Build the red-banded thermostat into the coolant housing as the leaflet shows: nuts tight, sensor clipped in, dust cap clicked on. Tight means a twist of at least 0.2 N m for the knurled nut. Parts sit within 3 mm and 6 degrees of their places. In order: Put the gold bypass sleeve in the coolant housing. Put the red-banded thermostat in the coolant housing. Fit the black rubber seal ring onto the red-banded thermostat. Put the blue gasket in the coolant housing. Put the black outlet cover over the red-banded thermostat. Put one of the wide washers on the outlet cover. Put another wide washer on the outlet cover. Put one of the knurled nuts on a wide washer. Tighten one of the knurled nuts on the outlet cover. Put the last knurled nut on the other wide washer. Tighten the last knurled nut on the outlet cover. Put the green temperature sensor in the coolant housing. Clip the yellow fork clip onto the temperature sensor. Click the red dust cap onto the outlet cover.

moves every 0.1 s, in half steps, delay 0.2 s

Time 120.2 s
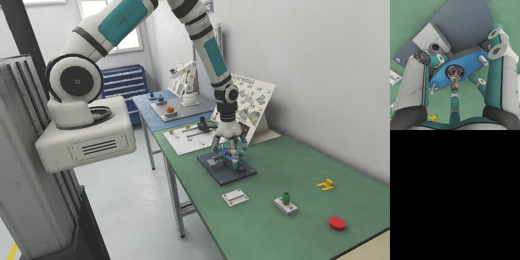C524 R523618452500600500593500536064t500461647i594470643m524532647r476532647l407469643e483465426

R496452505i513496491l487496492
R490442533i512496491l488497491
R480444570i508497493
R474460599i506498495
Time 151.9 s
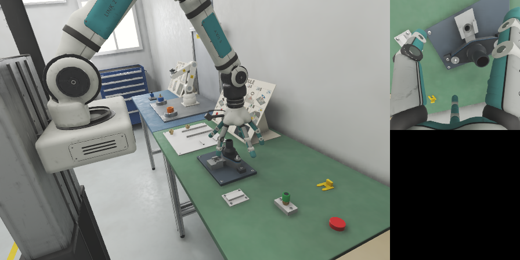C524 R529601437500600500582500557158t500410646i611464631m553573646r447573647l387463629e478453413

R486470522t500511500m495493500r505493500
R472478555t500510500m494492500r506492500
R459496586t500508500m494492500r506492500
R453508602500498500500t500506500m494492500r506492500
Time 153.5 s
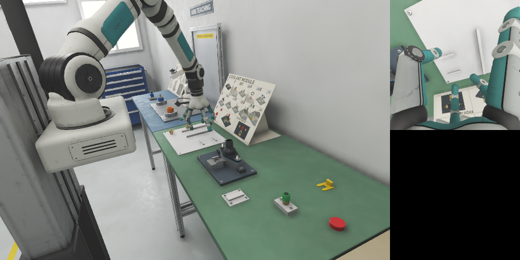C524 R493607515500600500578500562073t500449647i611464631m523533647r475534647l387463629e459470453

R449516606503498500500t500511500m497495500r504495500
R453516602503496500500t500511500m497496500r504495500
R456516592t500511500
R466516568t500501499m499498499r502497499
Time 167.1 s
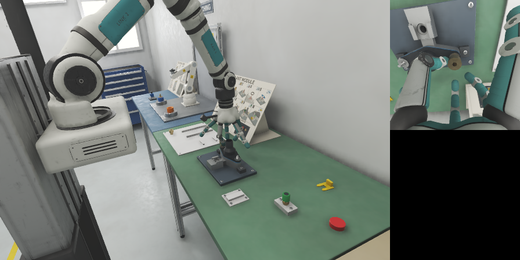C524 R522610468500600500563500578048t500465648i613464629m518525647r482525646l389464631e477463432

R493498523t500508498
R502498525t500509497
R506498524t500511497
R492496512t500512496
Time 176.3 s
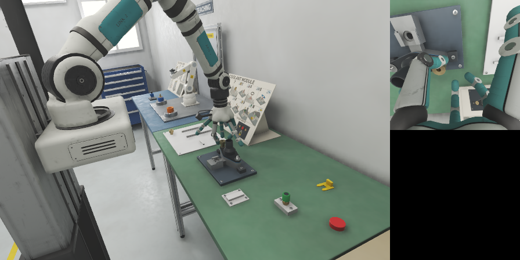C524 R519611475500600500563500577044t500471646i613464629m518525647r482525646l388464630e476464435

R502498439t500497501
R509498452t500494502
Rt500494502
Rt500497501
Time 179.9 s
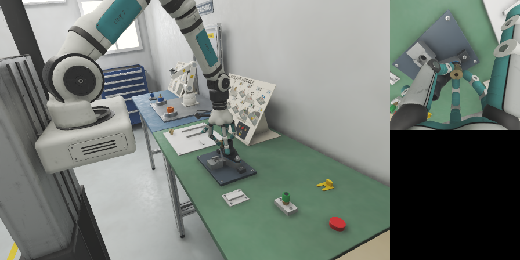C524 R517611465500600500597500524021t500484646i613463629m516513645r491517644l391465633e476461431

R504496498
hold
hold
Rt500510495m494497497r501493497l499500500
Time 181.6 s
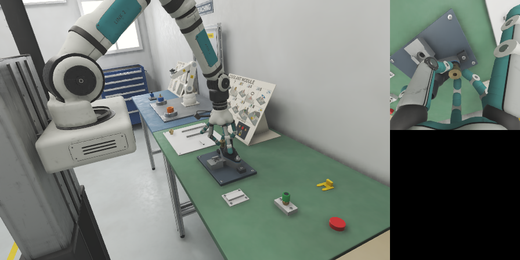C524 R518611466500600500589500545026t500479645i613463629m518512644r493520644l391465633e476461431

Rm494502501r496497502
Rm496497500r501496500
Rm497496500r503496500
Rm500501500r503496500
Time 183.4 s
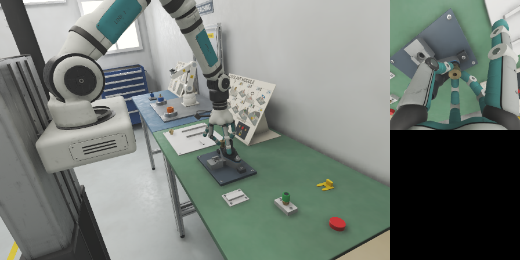C524 R518611466500600500591500541020t500481645i599468640m511514646r490515645l405469642e476461431

R500496497500520500500i497501502m484483486l503501502
R498496499500520500500
R498496499500520500500i497501502m483484486r508483489
R497496497500520500500
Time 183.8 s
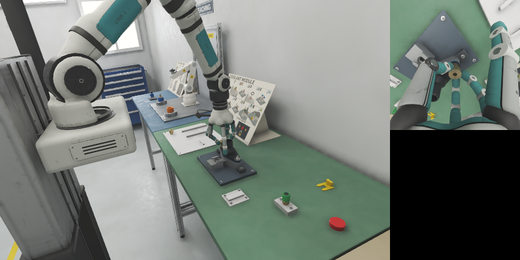C524 R518611465500600500596500527020t500481645i596469642m512513646r492515645l410471645e476461431

R497496497500520500500
R498496496500520500500
R498496496500520500500
R500496497500520500500i501500499m481486486r505481489
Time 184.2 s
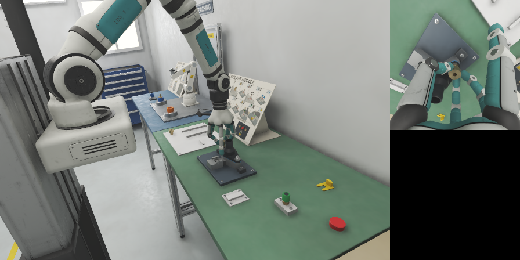C524 R518611466500600500599500513020t500481645i594470644m513513646r493516645l411471645e476461431

R500496497500522500500
R500496497501522498500t501519488i500500499m480487486r504480489
R498496496501520498500t501519488i498500501m479487486
R498496496500520500500t501519488i497501502r503479489
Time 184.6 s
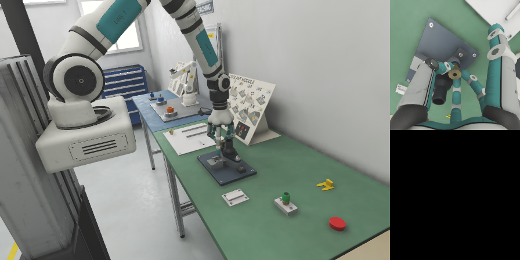C524 R518611466500600500600500498020t500481645i594470643m513512646r494517645l411471646e476461431

R500496494500520500500t501519488i496501502m480489487
R498496493500520500500t501519488i498501501
hold
Rt501519488i499500500m480491488r502478488
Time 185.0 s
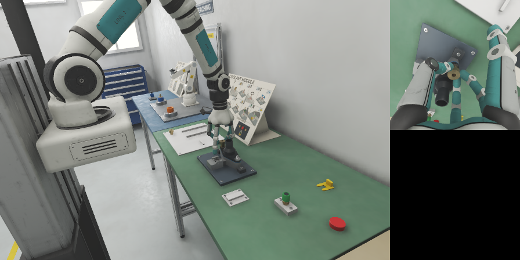C524 R518611466500600500599500484019t500481645i590471645m512510645r493517645l411471646e476461431

R496496492500502500500
hold
R498498496500500500500t501519488r501477488
Rt501519488r501476488
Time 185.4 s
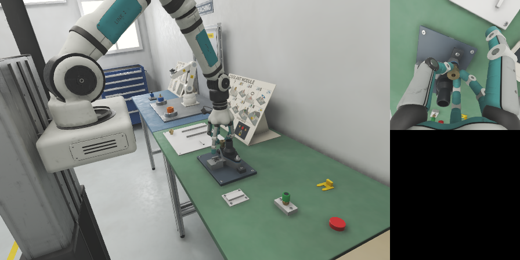C524 R518611466500600500598500481019t500481645i589471645m511510645r493517645l411471646e476461431

Rt501519488m481492489
Rt501519488m482492489
Rt501517490m485492491r502479490
R496496492t501507496m494497496r502492496
R496496489t500499500m501500500r501500500
Rr499500500
Rm499500500r498500500
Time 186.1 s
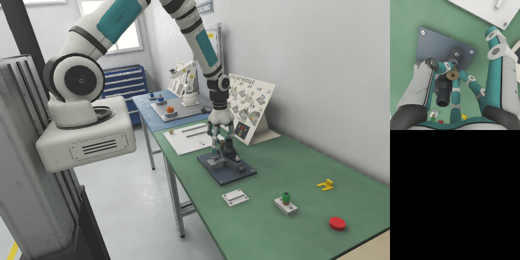C524 R518611466500600500598500481019t500480645i589471645m510511645r492517646l411471646e476461431

Rt500500499m498501499
R497498495t500498500m498502499r498501500
Rt500495500i506498497m500506499r495504500l494498497
Rt500493501i513496492m502509499r494504500l487496492
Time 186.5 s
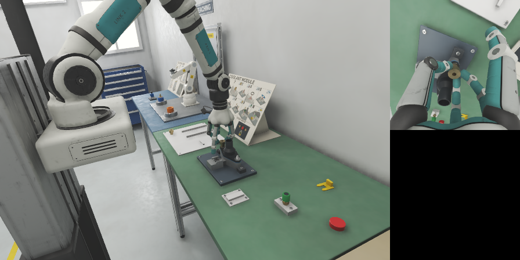C524 R518611466500600500598500481024t500478645i589471645m514513646r491518646l411471646e476461431

Rt500496501i513496492m502510500l487496492
Rt500499501i513496491m502506501l487496491
R500498497500498500500t500500501i514496490m501502502r498499501l486496489
R500498497500476500500m501500501r498500501
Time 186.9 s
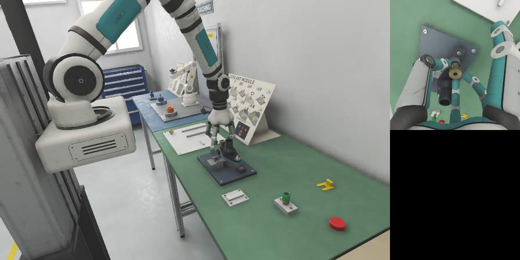C524 R518611465500600500598500481037t500472646i601467638m515522645r486522646l399467639e476461431

R498498499500446500500t500505498i504498496m499496499r501496499l495498496
R498498499500432500500t500512495i497501502m495491496r506491496l504501503
R498498499500428500500t500501500i501499499m500499500r500499500l499500499
R500498497500428500500t500498501m500501500r500501500l499500499
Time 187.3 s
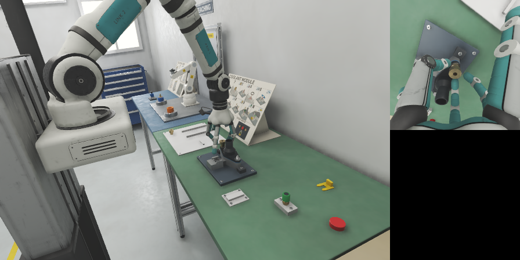C524 R518611465500600500600500507034t500475646i611464631m515521646r485520646l388464630e476461431

R500498497500428500500t500495503m501502502r498504502l496499497
R500498497500428500500t500498501r499502501
R498498499500430500500m500500501
R497498497500452500500
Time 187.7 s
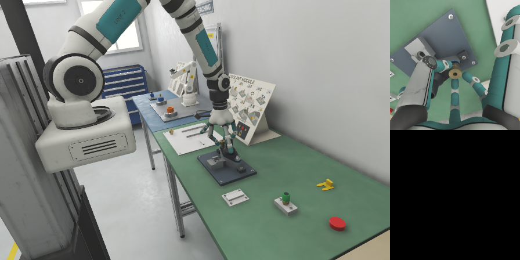C524 R518611465500600500582500558033t500475646i613463629m515520646r486519646l387464629e476461431

R497498497500480500500
R500498497
hold
Rt500506500m497495500r503495500
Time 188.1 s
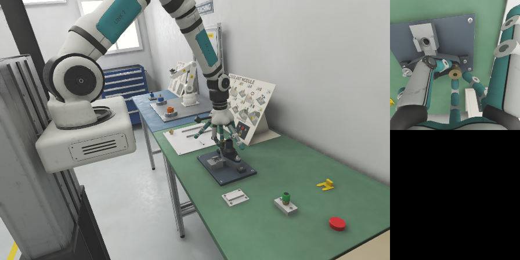C524 R518611465500600500562500579033t500475646i613463629m515520647r486520646l387464629e476461431

Rt500510500m496494499r504494500
Rt500517493m492489494r508489494
Rt500520489m492490493r508490493
Rt500522486m492490493r508490493
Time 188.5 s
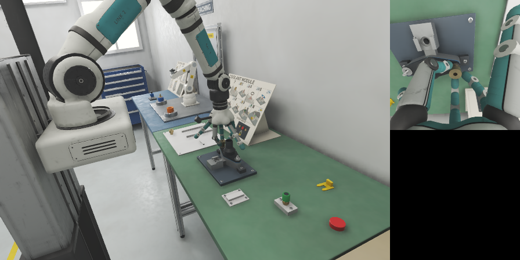C524 R518611465500600500562500578024t500481647i613463629m512517647r488516647l387464629e476461431

Rm493489493
Rt500520488r507489493
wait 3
R500496500501528498500
R500496500501556498500
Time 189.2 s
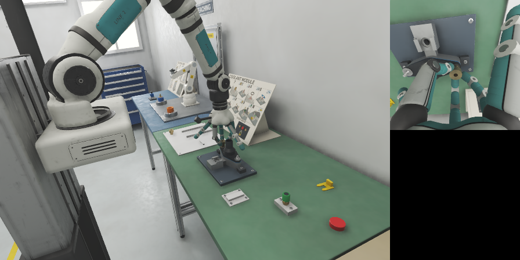C524 R518611465500600500562500578022t500483646i613463629m512517646r489516646l387464629e476461431

R500496500500566500500
R500496500500566500500
R502496501501568498500
R502496501501568498500
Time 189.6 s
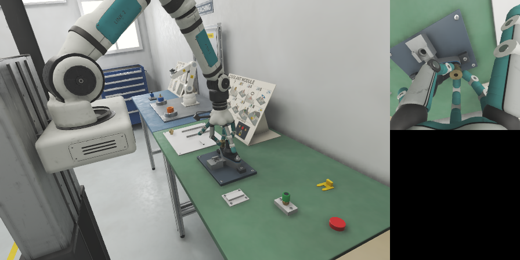C524 R517611465500600499590501545022t500484646i613463629m516514646r494518645l387464629e476461431

R503496500501568498500
R503496497503564500500
R503496497503542500500
R504496498
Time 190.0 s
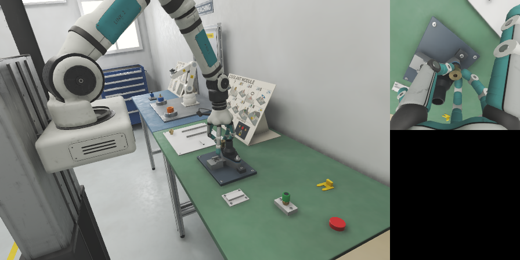C524 R517611465500600500600500498022t500484645i613463629m517510645r495520645l387464629e476461431

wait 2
Rt500510495m494498498r501492497
Rt500501500m501500500r501500500
Rt500499500m500501500r499500500
R504496498m500502500r499501500
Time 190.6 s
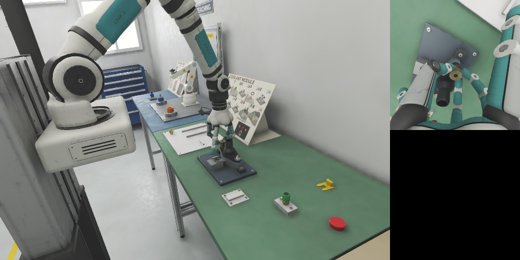C524 R517611465500600500600500491022t500484646i613463629m518509645r496521645l387464629e476461431

Rt500500499r498501500
R501496498m500502500
Rt500497498m502505500r496504500
Rt500493499m500508501r493502501
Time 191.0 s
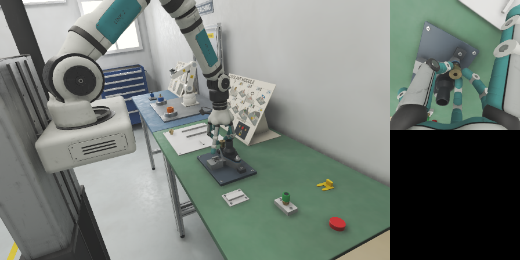C524 R518611465500600500600500491027t500480647i613463629m519511645r495522645l387464629e476461430

Rt500492499m498508501r492500501
Rt500495500m497506501r494499501
Rt500499501r496499501
Rm499502501
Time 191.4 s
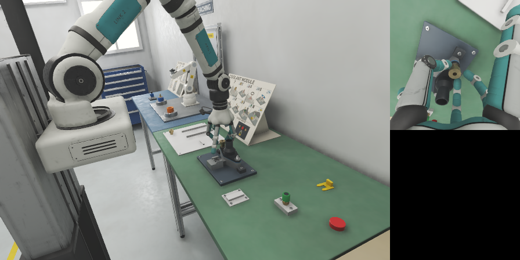C524 R518610465500600501600500491037t500473645i613463629m518519646r488523646l387464629e476461430

Rm499502501r498500500
R497498497
hold
hold
hold
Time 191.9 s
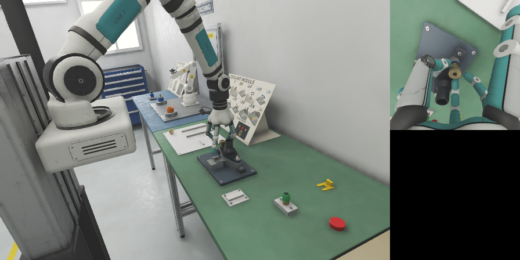C524 R518610465500600501600500491038t500473647i613463629m516522647r484522646l387464629e476461431

R501500496500472500500t500501500m499499500r500499500
R502500494500446500500
R501498493500438500500
R501498493500438500500
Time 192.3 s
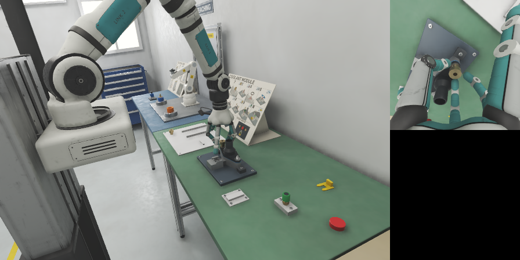C524 R518611465500600500599500511037t500473646i613463629m516522647r484522646l387464629e476461430

R501498493498438499500
R502498494498442499500
R501498496500464500500
R500498497
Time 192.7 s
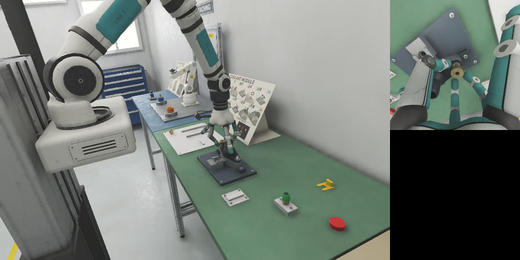C524 R518611464500600500584500554037t500474646i613463629m515521647r484521646l387464629e476461430

hold
R498498499500500500500
hold
Rt500501500m499498500r501499500
Rt500505500m497496500r503497500
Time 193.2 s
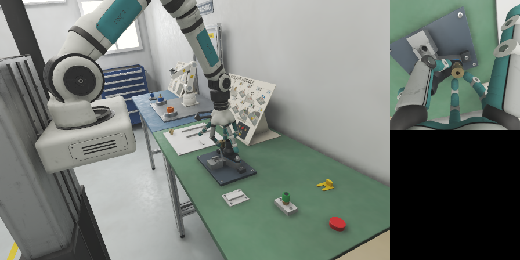C524 R519611464500600500581500558036t500474646i613463629m515521647r484521646l387464629e477461430

Rm497496500r503497500
Rt500505500m497495500r503496500
Rt500505500m500499499r503496500
Rt500505500m500500499r503496500
Rt500499500r503496500
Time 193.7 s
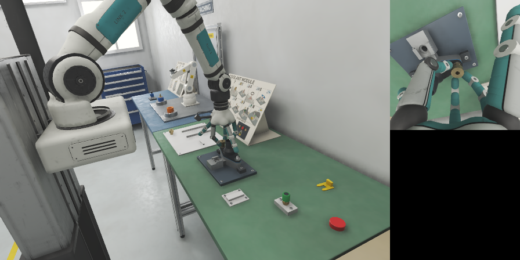C524 R519611464500600500581500558027t500479647i613463629m513518648r487518646l387464629e477461430

Rt500499500r503496500
Rr503496500
Rr503496500
Rt500501500r500499500
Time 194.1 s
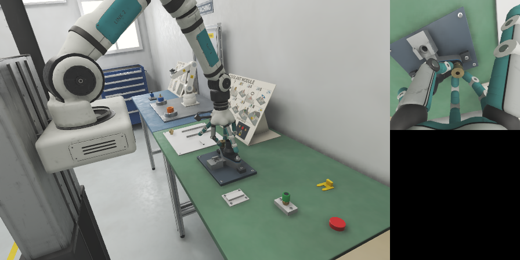C524 R519611464500600500581500558024t500480647i613463629m514520647r491513647l387464629e477461430

Rt500508496i499501501m496494497r504495496l502500501
Rt500513494i495502505m493491495r506491494l505501505
Rt500514493i493502506m492489494r507490493l506502505
Rt500514492i494502505m492488493r508488492l506502505
Rt500515491i494502505m491487492r509488491l506502505
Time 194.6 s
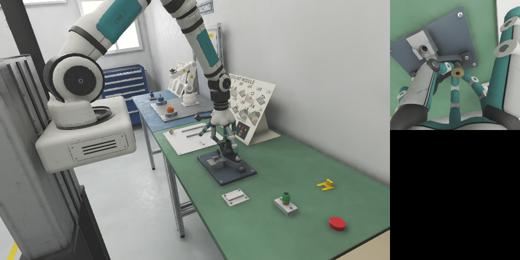C524 R519611464500600500581500558020t500483646i609465633m513518646r492511646l391464632e477461430

Rt500516490i494502505m491486491r509487490l506502505
Rt500518489i494502505m489484490r510486489l506502504
Rt500520487m488482489r511484488l506502504
Rt500521486m488482488r512484487l506502504
